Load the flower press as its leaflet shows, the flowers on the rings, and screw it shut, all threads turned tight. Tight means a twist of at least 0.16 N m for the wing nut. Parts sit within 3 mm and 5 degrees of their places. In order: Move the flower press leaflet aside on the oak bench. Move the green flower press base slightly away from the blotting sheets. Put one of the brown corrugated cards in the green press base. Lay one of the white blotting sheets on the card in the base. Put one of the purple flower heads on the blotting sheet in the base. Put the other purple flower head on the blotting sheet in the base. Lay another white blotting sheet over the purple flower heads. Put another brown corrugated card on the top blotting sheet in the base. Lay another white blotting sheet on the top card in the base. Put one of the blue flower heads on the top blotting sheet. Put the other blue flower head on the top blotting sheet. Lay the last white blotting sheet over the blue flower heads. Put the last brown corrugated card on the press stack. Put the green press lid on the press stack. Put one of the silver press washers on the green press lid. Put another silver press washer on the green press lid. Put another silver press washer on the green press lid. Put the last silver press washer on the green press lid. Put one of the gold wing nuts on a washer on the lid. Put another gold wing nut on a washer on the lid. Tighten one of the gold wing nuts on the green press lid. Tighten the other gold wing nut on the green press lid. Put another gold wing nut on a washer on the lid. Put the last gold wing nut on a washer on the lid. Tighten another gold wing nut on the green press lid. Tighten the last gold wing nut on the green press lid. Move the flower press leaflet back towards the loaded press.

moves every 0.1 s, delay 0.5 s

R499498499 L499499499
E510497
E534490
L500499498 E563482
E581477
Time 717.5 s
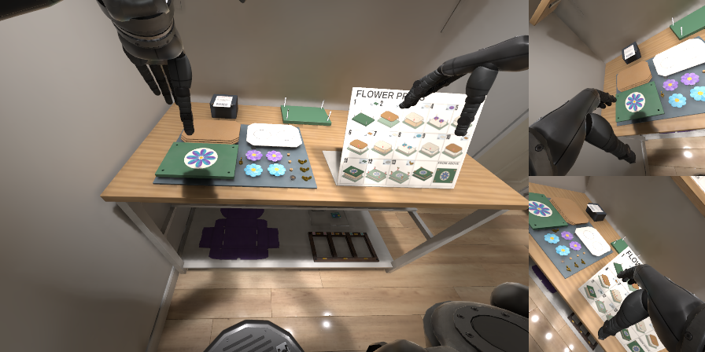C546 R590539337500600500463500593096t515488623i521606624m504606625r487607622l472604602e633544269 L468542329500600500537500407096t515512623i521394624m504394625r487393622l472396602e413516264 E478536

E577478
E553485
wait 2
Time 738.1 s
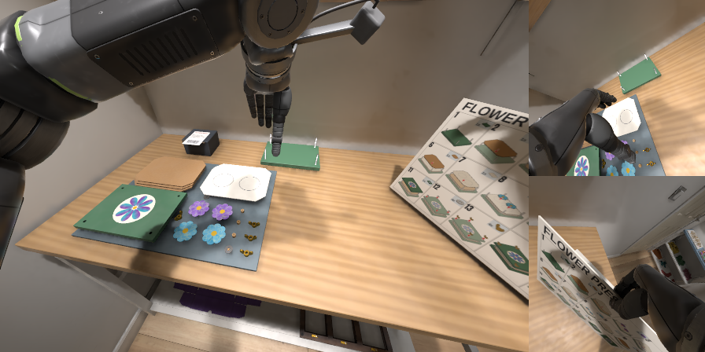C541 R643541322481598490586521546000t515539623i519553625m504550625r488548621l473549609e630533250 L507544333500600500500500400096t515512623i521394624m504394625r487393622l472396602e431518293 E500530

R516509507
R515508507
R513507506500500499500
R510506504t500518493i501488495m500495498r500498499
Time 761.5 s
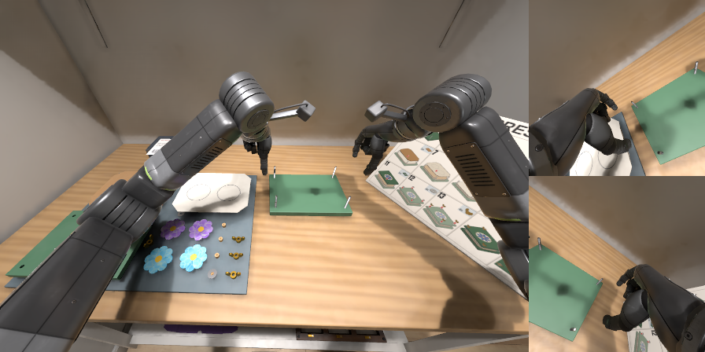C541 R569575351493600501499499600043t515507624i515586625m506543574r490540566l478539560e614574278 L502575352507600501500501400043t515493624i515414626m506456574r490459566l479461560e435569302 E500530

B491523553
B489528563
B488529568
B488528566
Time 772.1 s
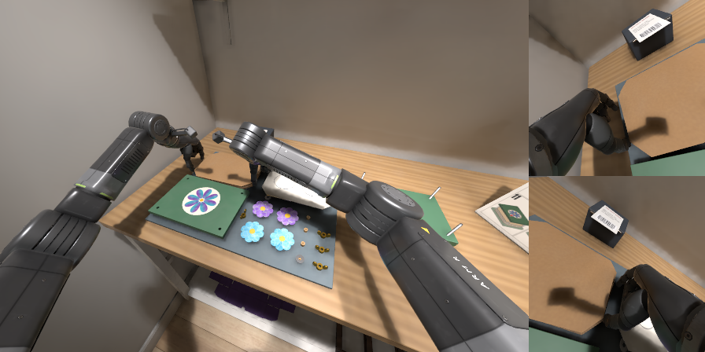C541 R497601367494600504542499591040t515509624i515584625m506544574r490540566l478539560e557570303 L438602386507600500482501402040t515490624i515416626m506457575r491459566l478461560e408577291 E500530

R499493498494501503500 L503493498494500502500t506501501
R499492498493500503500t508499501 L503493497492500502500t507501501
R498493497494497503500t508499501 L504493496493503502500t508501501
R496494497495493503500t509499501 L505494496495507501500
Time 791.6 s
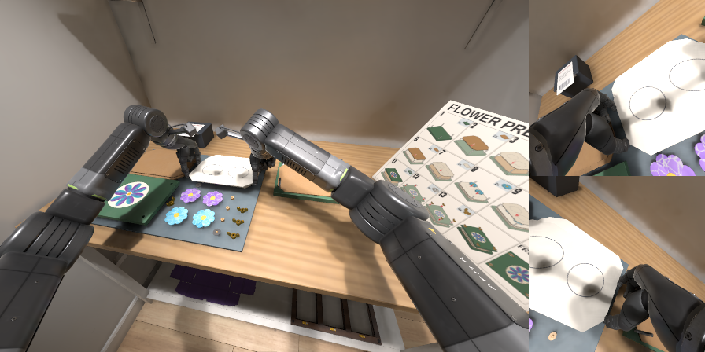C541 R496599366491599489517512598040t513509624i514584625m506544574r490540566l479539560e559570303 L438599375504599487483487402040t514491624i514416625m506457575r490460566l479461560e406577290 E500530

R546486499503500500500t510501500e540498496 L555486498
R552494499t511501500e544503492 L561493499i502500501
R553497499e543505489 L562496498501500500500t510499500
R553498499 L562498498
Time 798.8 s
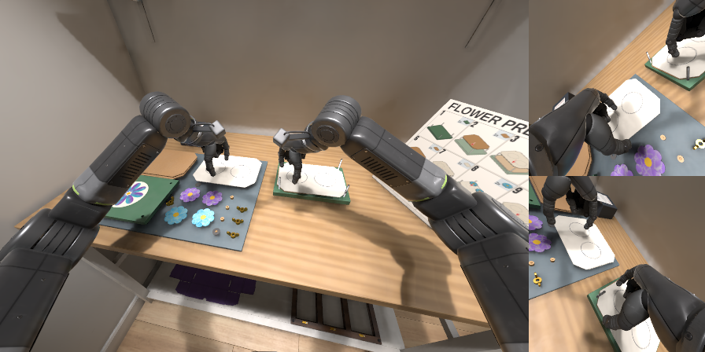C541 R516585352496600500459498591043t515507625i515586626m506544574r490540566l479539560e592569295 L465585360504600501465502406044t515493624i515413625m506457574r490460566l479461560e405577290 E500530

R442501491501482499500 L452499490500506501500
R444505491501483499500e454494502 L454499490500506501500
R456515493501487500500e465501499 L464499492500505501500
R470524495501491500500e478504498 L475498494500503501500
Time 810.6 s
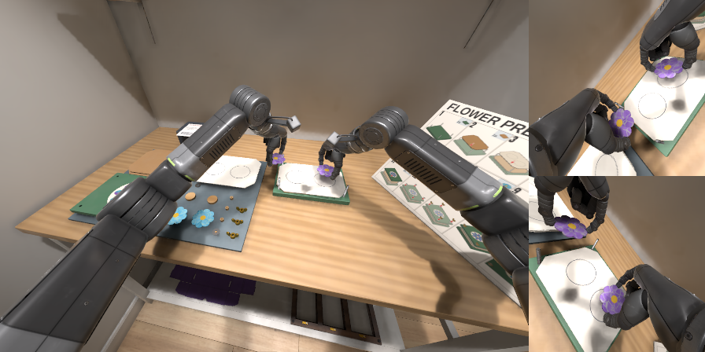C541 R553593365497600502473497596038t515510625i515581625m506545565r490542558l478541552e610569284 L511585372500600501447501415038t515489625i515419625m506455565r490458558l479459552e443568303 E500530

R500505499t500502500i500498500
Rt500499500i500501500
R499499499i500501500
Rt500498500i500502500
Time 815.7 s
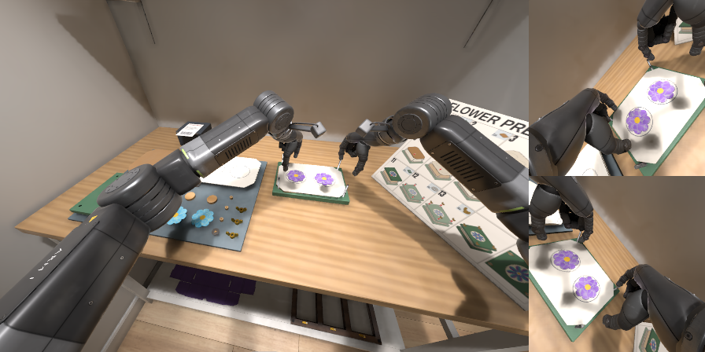C541 R565585362496600502478497598041t515508625i515584625m506544574r490540566l479539559e616566278 L521586370502600502451502413042t515493625i515415625m506457574r490460566l479461559e447561304 E500530

R456498504500510500500i500501500 L443499506499491499500
R456499503500510500500 L443500506499491499500
R457498503500509500500 L444499506499492499500
R457499504500509501500e461493517 L444498506499491499500e471499488
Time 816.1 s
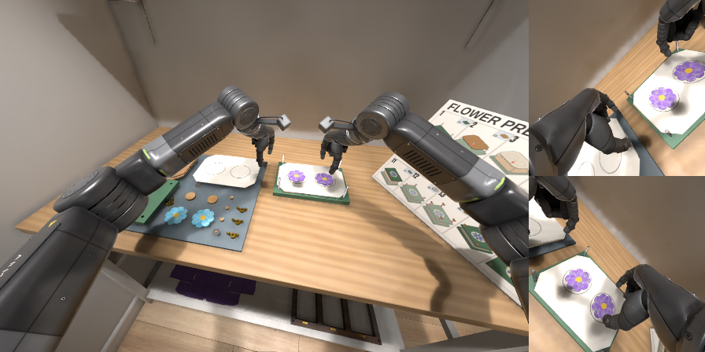C541 R549585364495600502490497600040t515508624i515583626m506544574r491540566l479539559e608565286 L500585372503600502461503408039t515491625i515417625m506457574r490460566l479461559e432561302 E500530

R457499504500509501500 L443499506499491499500
R457499504500510501500 L443499507500491499500
R457499503500510501500 L444499506500492499500
R458499504500510500500 L445499506500491499500
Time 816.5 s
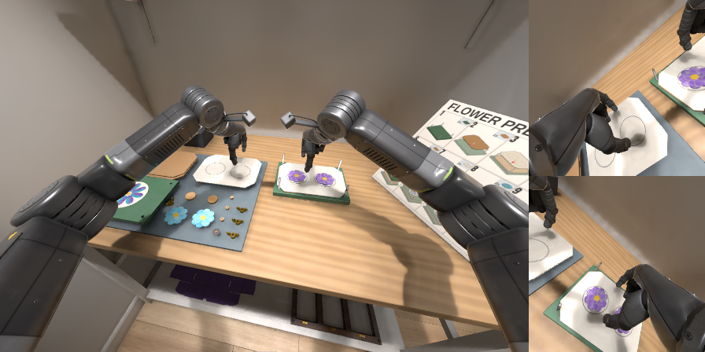C541 R532585366495600502504498600040t515509624i515584626m506544574r490540566l479539559e595564294 L478585375504600501472502404040t515491625i515416625m506457575r490460566l479461560e418563299 E500530

R461503503500508500500 L449502506499492500500
R468510502500507501500 L458510505499493500500
R480517501501505501500 L473517503500496500500
R491518501 L487518500
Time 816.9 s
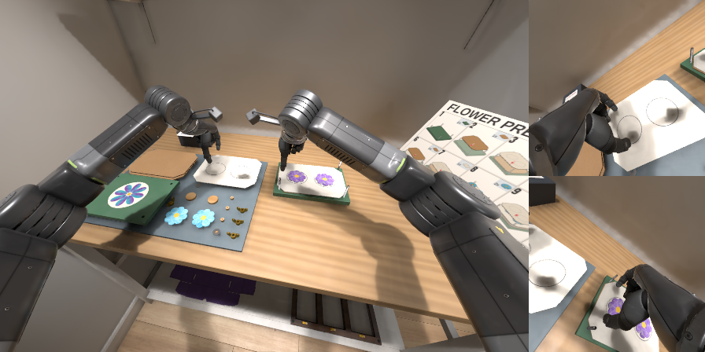C541 R515585368494600502517499599040t515509624i515584626m506544574r490540566l479539559e580562301 L456585378506600501484502401040t515491625i515416625m506457575r490460566l479461560e407564294 E500530

R498513500e497504500 L497512499
R501507499500500500500 L501506499
hold
hold
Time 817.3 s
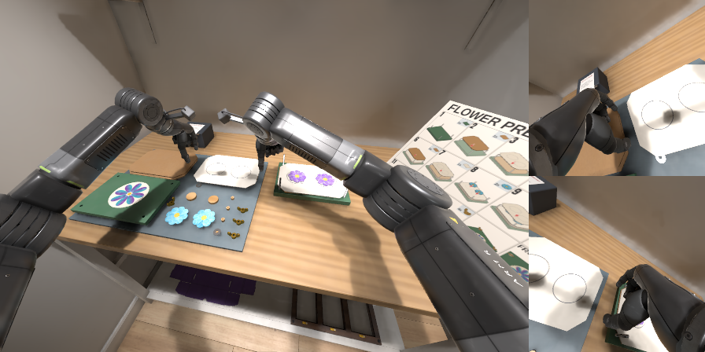C541 R501588369494600503528499596040t515509624i515584626m506544574r490540566l479539559e564561304 L437588381507600500494501400040t515491625i515416625m506457575r490460566l479461560e401565289 E500530

hold
hold
hold
L502498499
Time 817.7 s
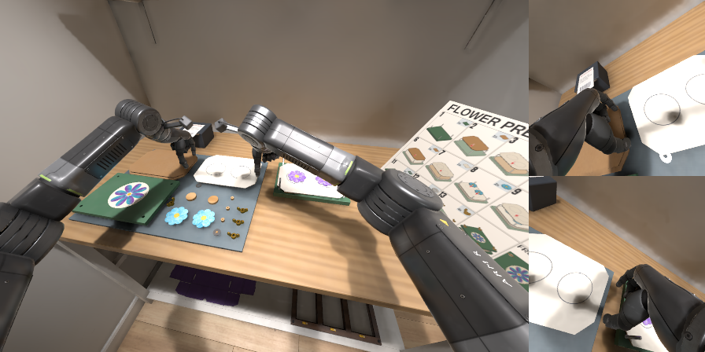C541 R499593370494600503529498596040t515509624i515584626m506544574r490540566l479539559e562563304 L435593381507600501495501400040t515491625i515416625m506457575r490460566l479461560e399568287 E500530

R503499499 L503498499
L503498499
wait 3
R501504498 L502503499
R502509497500501500500 L503509498
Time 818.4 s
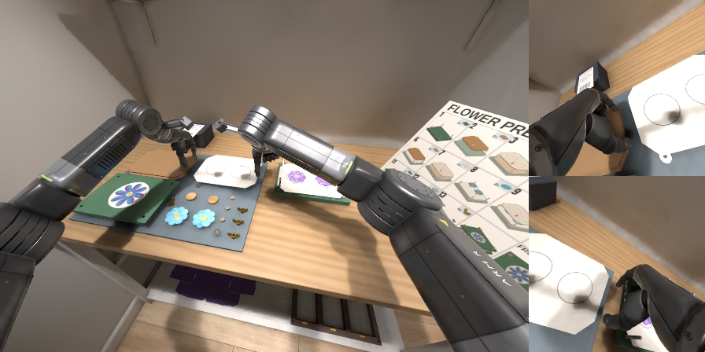C541 R499593370494600503529499596040t515509624i515584626m506544574r490540566l479539559e562564304 L435593381507600501495501400040t515491625i515416625m506457575r490460566l479461560e399568288 E500530

R503516496 L503516498e499505499
R503519497 L502519499500501500500
R502518498 L501517499
R501513499 L501513499
R500507499 L501507499
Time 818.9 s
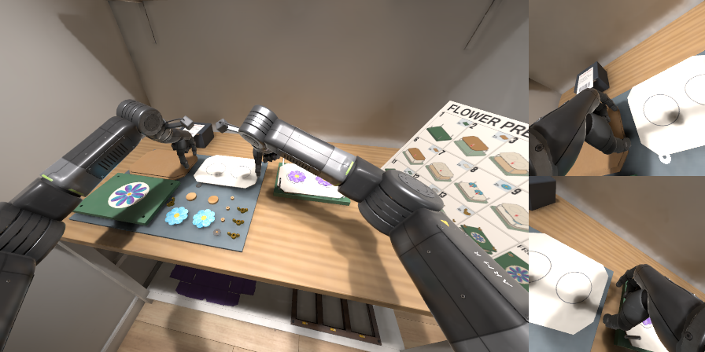C541 R500593370494600503529499596040t515509624i515584626m506544574r490540566l479539559e562564304 L436593381507600501495501400040t515491625i515416625m506457575r490460566l479461560e399568288 E500530

R501503498
hold
R501499499
hold
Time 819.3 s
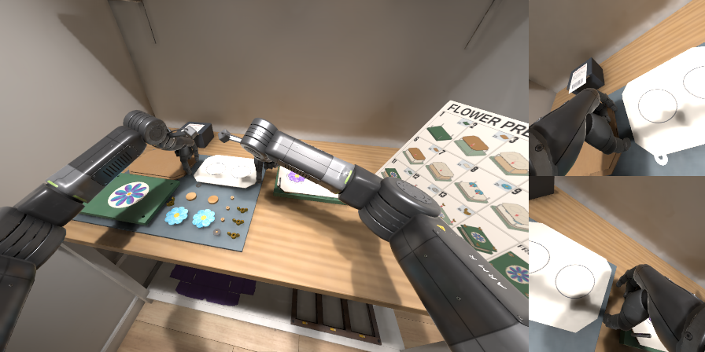C541 R500601369494600503530499595040t515509624i515584626m506544574r490540566l479539559e563568303 L436600381507600501494501400040t515491625i515416625m506457575r490460566l479461560e398570287 E500530

hold
hold
R498498499 L504498498
R495499500 L507499498
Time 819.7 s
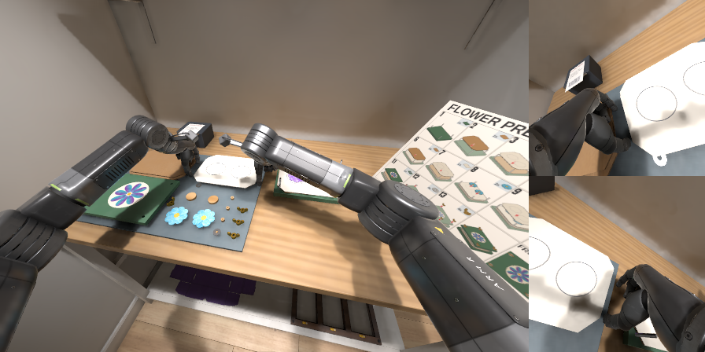C541 R500603369494600503530499595040t515509624i515584626m506544574r490540566l479539559e564569303 L436603381507600501494501400040t515491625i515416625m506457575r490460566l479461560e398571286 E500530

R492499501 L509499497
R493499501 L508499498
R495498500 L506498498
R498498499500500501500 Lt503500500
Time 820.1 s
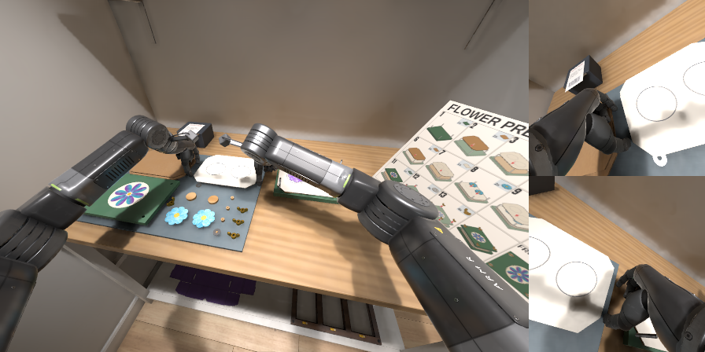C541 R500603369494600503530499596040t515509624i515584626m506544574r490540566l479539559e563569303 L437603381507600501494501400040t515491625i515416625m506457575r490460566l479461560e398571286 E500530

R499497499498500501500t505500500 L503497498498500500500t505500500
R499495499496501502500 L502495499495500501500t506500500
R499493498493501502500t507499500 L502493498493500502500t506501500
R499492497492500502500 L503492498492500502500t507501500
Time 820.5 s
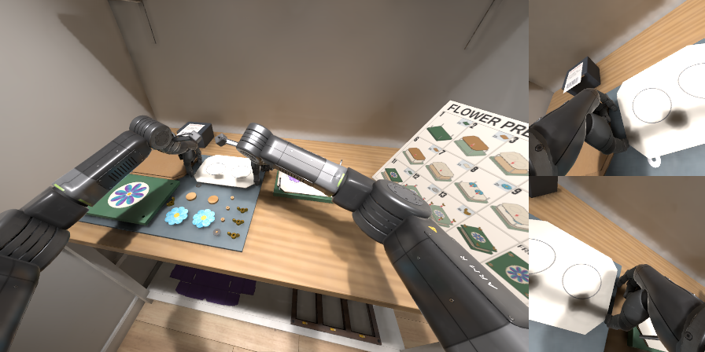C541 R498603370494600503530499596039t511510624i515584626m506544574r490540566l479539559e561569303 L439603380507600501494501400039t512491624i515416625m506457575r490460566l479461560e399572287 E500530

R498493497493496502500t508499501 L504493496493503501500t508501500
R496495497496493502500t508499501 L506494496495507500500t508501500
R496496497497492502500t509499501 L506495496497508499500t509501500
R495497496499492502500t509500500 L506496496498508499500
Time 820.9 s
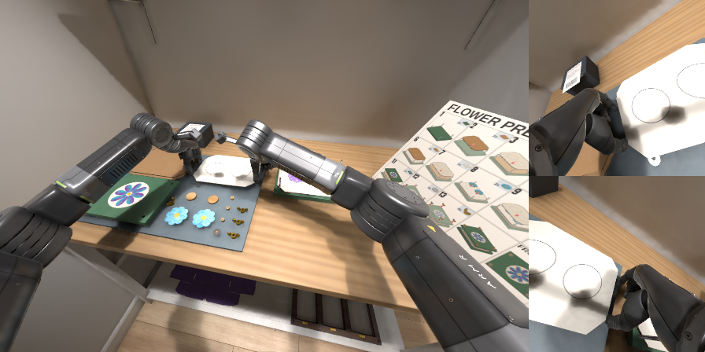C541 R497602370493600499530503595039t511510624i515584626m506544574r490540566l479539559e560569303 L439602380506600497494497400039t511490624i515416625m506457575r490460566l479461560e400571288 E500530

Rt510500500 Lt510500501
R497497498t505502500i501497500 L505497498
R497492498501499501500t503504500i501495500m500500497r500500497l500500498 L505492498501500499500
R497485498503499500500t502504500 L505485498503500498500t509499500i502500500
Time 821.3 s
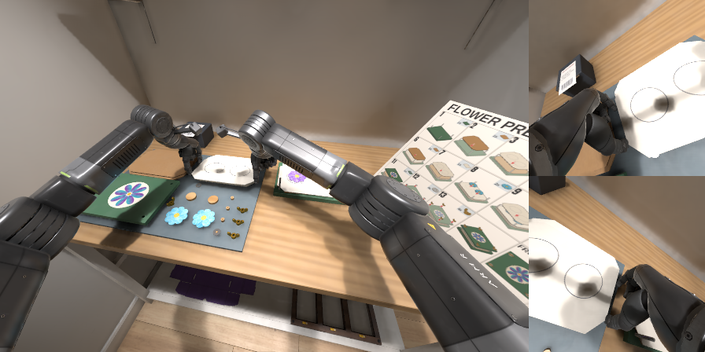C541 R497600369492599491524511596040t512509624i515584626m506544574r490540566l479539559e558567303 L439600379504599488488489401040t512491624i515416625m506457575r490460566l479461560e403568290 E500530

R497474497506500500500i501497500m500500497r500500497l500500497e502487501 L505474497506500498500
R500466496509500499500i502499500m500500498r500501498e505483501 L508466497509500498500
R514466496509500499500t504501500 L522466496509500498500t508499500i502499501
R530473496507499499500t504500500i501500500l501500501 L538473496507500498500
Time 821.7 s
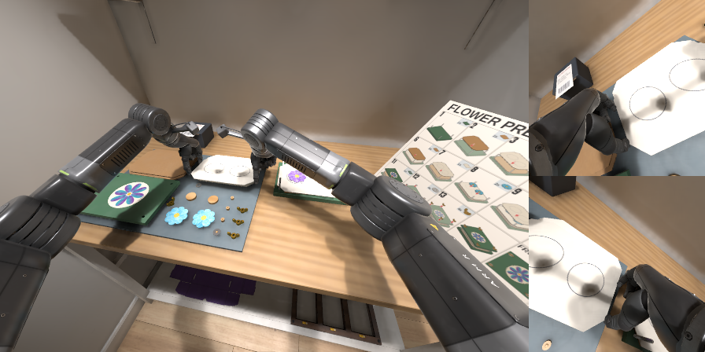C541 R496600368492599489519512598040t513509624i514583625m506544574r490540566l479539559e559567303 L439600378504599487482487402040t514491624i514416625m506457575r490460566l479461560e404568291 E500530

R545485497m500500501r500500501 L553484496
R552493497 L560493497i501500500e525495516
R554498497500499501500t505499501m500500502r500500501l500500501 L562498496t502496500i501502500m500500499r500500499l500500499
R553498497r500500501e545504487 L561498496t500495500i500503500m500500497r500500497l500500498
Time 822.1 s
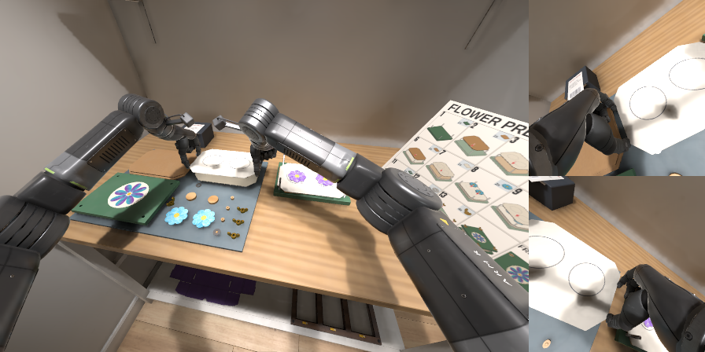C541 R497590368493600498519503598036t511512624i514583625m506544570r490541562l478540556e561563304 L440590378506600495482496402040t515491624i515416625m506457575r490460566l479461560e401566289 E500530

R553498497i502500500l500500501e543502484 L561497495t500495500i500504500l501500497
R555498497 L562497495m500500497r500500497
R555499497 L561497495501500500500t502498500i501503500m500500497r500499498l500499498
R555499497500498500500m500500501r500500501 L561499496t502500500
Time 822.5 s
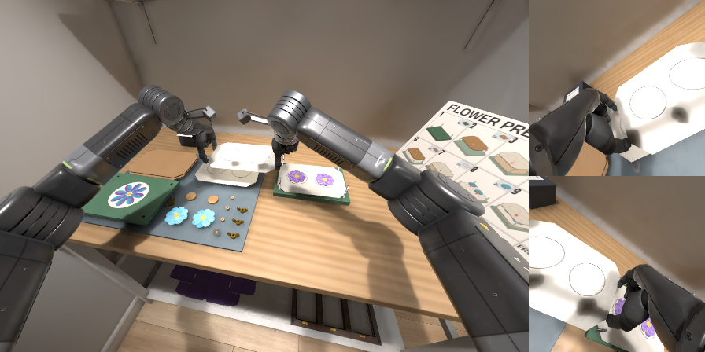C541 R515585368494600502519499598037t510512624i513583625m506544571r490541563l479539557e575562302 L458585378507600499483500402040t516491624i515416626m506457575r490460566l479461560e406564293 E500530

R554499497 L560499496i501501500m500499500
R552498497 L559499496500500499500i502501500m500500501r500500501l501500501
R547499497e527499480 L554498495t503500500m500500502
R541498497 L547498496i502501500
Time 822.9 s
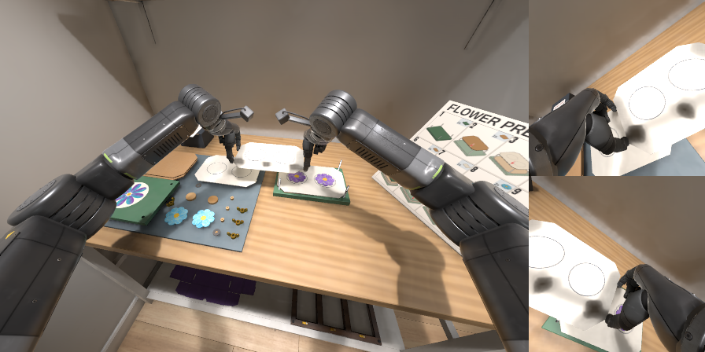C541 R537585367494600503518499598038t511511624i514583625m506544572r490541564l479539558e593564296 L480585377507600499483501401036t513488624i514417625m506457571r490460563l479461557e418563299 E500530

R529498498 L535498496r500500501l500501501e529493502
R517498498 L524498497i502500500m500500501
R506498499 L513498497
Lr500500501l500500501
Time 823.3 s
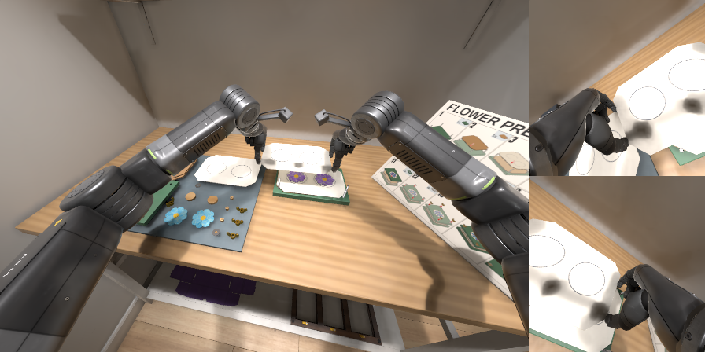C541 R558585366494600502517499599038t512511624i514583625m506544573r490541565l479539558e606566287 L501585376506600500484501401037t512489624i513417625m506457570r490459562l479460556e434561303 E500530

R497498499
Lt502501500
hold
Lm500500501
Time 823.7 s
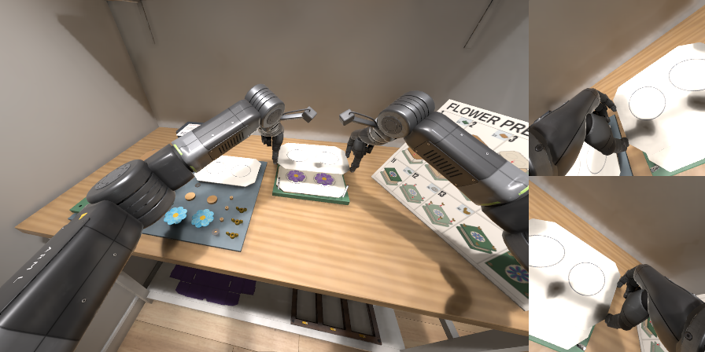C541 R570585366494600502517499599038t512511624i514583625m506544573r490541565l479539558e613565281 L513585376506600500484501401038t512489624i514416625m506457572r490459564l479461557e445559304 E500530

hold
R495500496 L502500495
R494503491 L501502491
R493506485500500501500 L500506486
R492508482499500501500 L499508482499502500500
R493509483 L499509483
R493508490 L500507489
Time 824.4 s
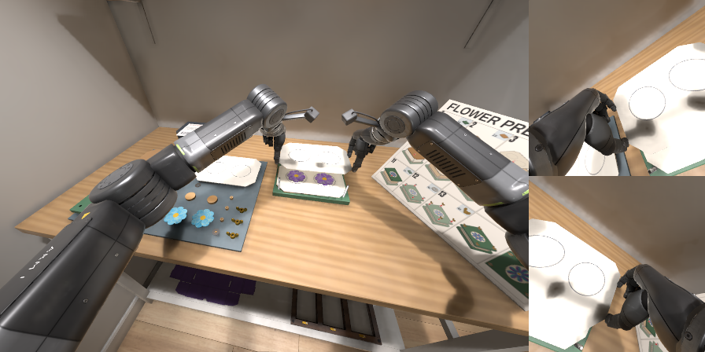C541 R571585366494600502517499599038t512511624i514583625m506544573r490541565l479539558e614565281 L514585376507600500484501401038t512490624i514416625m506457573r490459564l478461558e446558304 E500530

R495507496 L502506494
R496506498 L502506497
R496507499 L502508498
R496509499 L502510498500501499500
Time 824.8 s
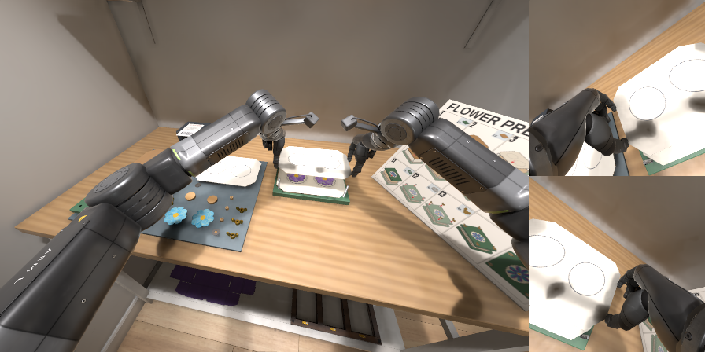C541 R570588362494600502518499598038t512511624i514583625m506544573r490541565l479539558e616566278 L513587372506600500484501401038t512490624i514416625m506457573r490459564l478461558e443561304 E500530

R495514499500500500500 L502514498
R496519499 L502519498
R496520499 L503520498
R496516499 L503515498
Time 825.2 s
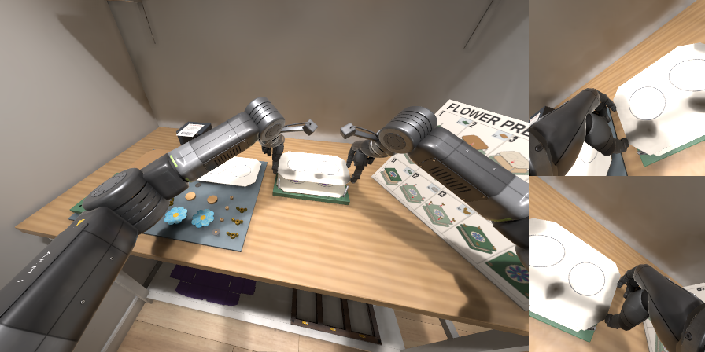C541 R570591359494600501518500598038t512511624i514583625m506544573r490541565l479539558e617568277 L513591370506600499483500401038t512490624i514416625m506457573r490459564l478461558e441563303 E500530

R498508499l500500501 L501508498t503500501
R501502498t503498500i501501501m500500501 L497502498t503501501i501499501r500501501
R503499498t503497500i501503501r500499501 L495500499t503503500i501498500m500500501l500500501
R504499498i501503500m500500501l501500501 L494500499t502503500r500500501
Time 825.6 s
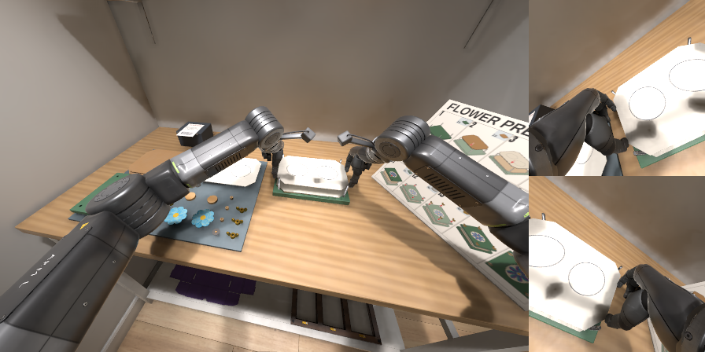C541 R569596359494600501518500598038t512511624i514583625m506544573r490541565l479539558e617570276 L512596370506600499483500401038t512490624i514416625m506457573r490459564l478461558e440567303 E500530

R503496499t502498500 L495497500i500498500r500500501
R502492499t501499500 L497492500i500499500
R500484499e500491502 L498484499e501488502
R499477498 L499476499
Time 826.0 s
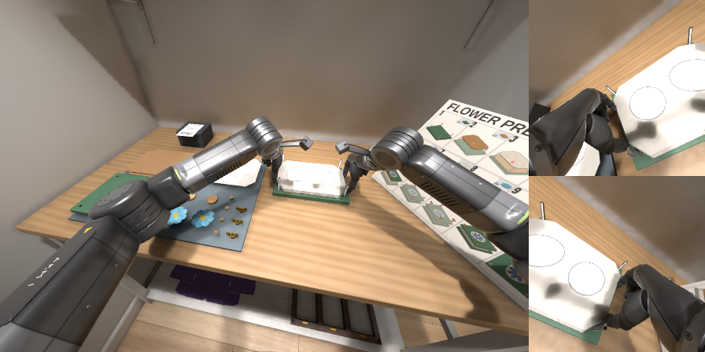C541 R570601359494600501518500598038t513510625i514583625m506544573r490541565l478539559e618572275 L512601370507600499483500401039t513490624i514416625m506457573r490459565l478461558e440569303 E500530

R499471498 L499471499
R499469499 L499470499
R499473499 L499474499
R499480499 L499479499
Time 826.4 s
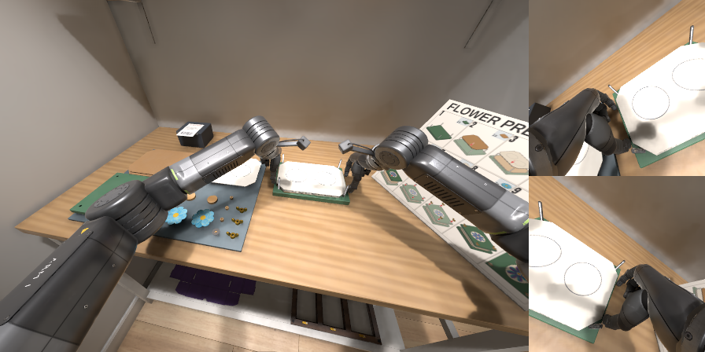C541 R571600359493600501518500598042t515508625i515586625m506544574r490540566l479539560e619572274 L511600370507600499482500402043t515493624i515413625m506457574r490460566l478461559e438569303 E500530

R499487499 L499487499
hold
hold
hold
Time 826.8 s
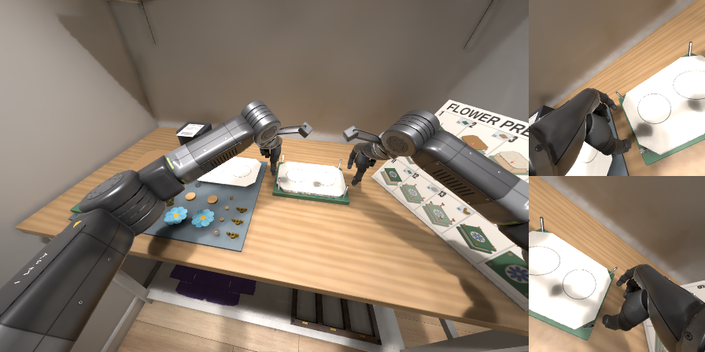C541 R571590359493600502518500598043t516507625i515586625m506544574r490540566l479539560e618567276 L511590370507600499483500402043t515493624i515414625m506457574r490460566l478461559e439563303 E500530

hold
hold
R498498499 L498499498
R497498499 L497500498
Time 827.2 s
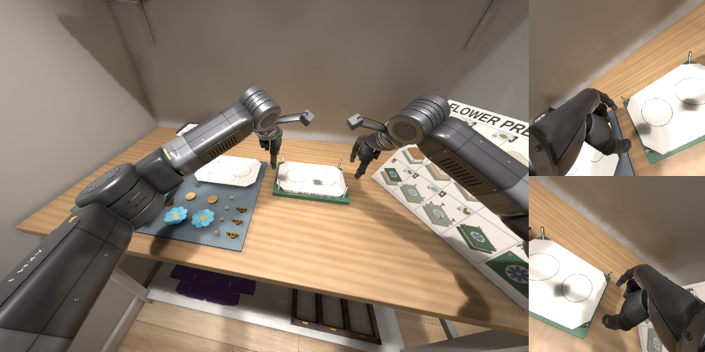C541 R571585359493600501518500598043t516507625i515586625m506544574r490540566l479539560e618565277 L511585370507600499482500402043t515493624i515414625m506457574r490460566l478461559e440560304 E500530

hold
hold
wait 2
L499498499 B503506504
B510519511
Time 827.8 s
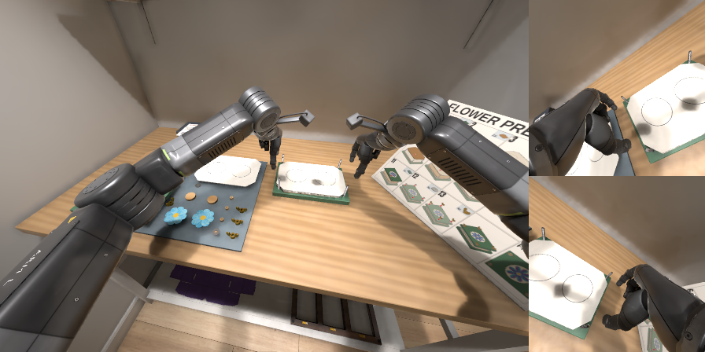C541 R571585359493600501518500598043t516507625i515586625m506544574r490540566l479539560e617565277 L510585370507600499482500402043t515493624i515414625m506457574r490460566l478461559e439560304 E500530

B517533520
B522545527
B525552532
B526554533
B525551531
